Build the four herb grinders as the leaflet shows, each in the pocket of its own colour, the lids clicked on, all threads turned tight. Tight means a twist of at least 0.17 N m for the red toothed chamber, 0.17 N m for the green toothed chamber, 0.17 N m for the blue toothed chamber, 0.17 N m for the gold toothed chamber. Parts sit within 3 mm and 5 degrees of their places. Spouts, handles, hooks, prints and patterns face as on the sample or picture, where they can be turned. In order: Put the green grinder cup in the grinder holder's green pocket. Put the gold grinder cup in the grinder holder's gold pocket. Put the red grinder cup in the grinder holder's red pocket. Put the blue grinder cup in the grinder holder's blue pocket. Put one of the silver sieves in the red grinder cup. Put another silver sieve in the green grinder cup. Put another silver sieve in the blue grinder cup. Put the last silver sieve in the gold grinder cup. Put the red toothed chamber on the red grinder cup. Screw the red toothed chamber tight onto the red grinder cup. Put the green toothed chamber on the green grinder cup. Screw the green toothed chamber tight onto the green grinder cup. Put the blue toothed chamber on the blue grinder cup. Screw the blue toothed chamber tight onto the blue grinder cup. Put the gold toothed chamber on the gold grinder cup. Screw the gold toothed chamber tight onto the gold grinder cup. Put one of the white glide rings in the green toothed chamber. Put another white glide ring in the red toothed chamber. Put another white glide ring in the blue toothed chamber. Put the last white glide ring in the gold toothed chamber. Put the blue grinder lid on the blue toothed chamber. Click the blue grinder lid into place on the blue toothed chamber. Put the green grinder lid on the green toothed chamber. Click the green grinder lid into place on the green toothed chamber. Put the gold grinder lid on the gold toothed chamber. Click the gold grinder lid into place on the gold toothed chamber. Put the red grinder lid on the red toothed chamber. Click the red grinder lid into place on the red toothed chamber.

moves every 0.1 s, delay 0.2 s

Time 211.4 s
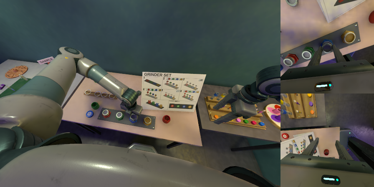C556 R598620298500600500463500407074e663549244 L483667312500600500592500460046e411571346 E510555

hold
hold
hold
L498499499
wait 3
L499503499
L498505499
L498508499
L499508499
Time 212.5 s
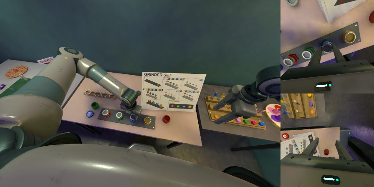C556 R598620298500600500463500407074e663550244 L483668312500600500592500460046e411572346 E510555

L499507499
L499504499
L499502499
hold
hold
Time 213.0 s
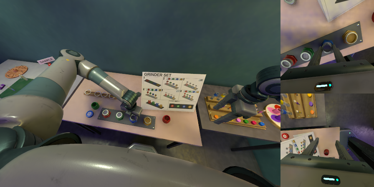C556 R598620298500600500463500407074e663550244 L483671312500600500592500460046e411574346 E510555

L499501499500500500520
hold
hold
hold
L498493500500498500500
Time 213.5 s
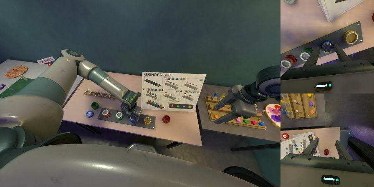C556 R598620298500600500463500407074e663550244 L483671312500600500592500460066e411574346 E510555

L498483501500495500500
L493477508501490500500
L486479518501485500500
L477486532500482500500
L470491545500481500500e457480488
L468496554500480500500e457482486
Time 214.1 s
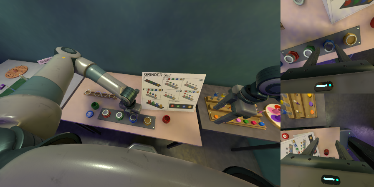C556 R598620298500600500463500407074e663550244 L480664316500600500596500473066e403568345 E510555

L469500559500480500500e463486486
L475505561500480500500e474493489
L482509563501480500500e489497495
L494512563501480500500
L507513563501480500500
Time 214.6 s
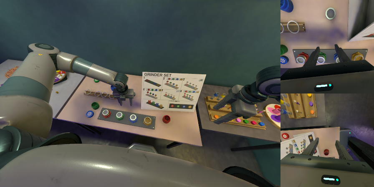C556 R598620298500600500463500407074e663550244 L468664341500600499600500504066e390563339 E510555

L521514555501481500500
L530514544501481500500
L531513530501482500500
L525512518501485500500
L516509508501490500500
